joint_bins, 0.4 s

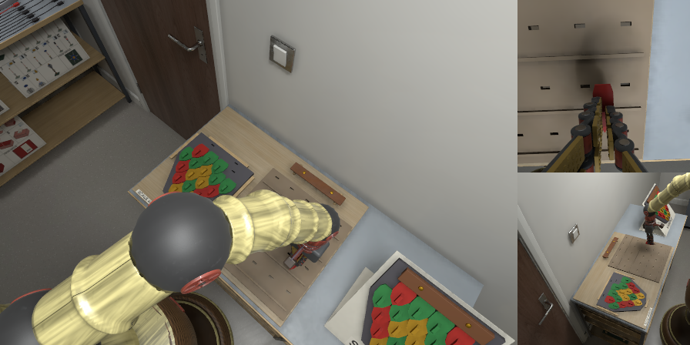R joints 20 21 34 90 -4 41 -18, 522 -195 93, -12 0 -99, 1 -100 0, 3. Torso joints 254. Base. Camera 284 -223 1042, 36 29 -89, 65 -76 2

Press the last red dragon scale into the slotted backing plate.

94 126 128 129 134 129 157 0 128 128 128 128
